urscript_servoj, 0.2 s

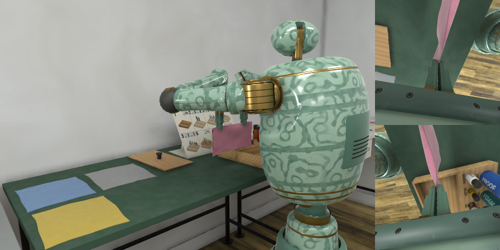R joints 100 30 -83 118 134 -119 39, 398 -86 215, 0 0 -100, 100 -1 0, 2. L joints 94 26 -76 116 137 -129 45, 401 74 217, 1 0 -100, -100 1 -1, 2. Torso joints 300. Base. Camera -516 1009 466, 76 -62 -18, -64 -77 -3
servoj([1.7430, 0.5188, -1.4450, 2.0559, 2.3464, -2.0684, 0.6808]) # right
rq_move(250) # right
servoj([1.6361, 0.4589, -1.3213, 2.0218, 2.3925, -2.2477, 0.7771]) # left
rq_move(250) # left
set_torso([0.300])
set_base([0.000, 0.000, 0.0000])

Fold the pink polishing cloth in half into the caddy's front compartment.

servoj([1.7436, 0.5170, -1.4456, 2.0548, 2.3468, -2.0686, 0.6815]) # right
rq_move(255) # right
servoj([1.6356, 0.4606, -1.3207, 2.0228, 2.3924, -2.2476, 0.7763]) # left
rq_move(255) # left
set_base([-0.001, -0.054, -0.0001])
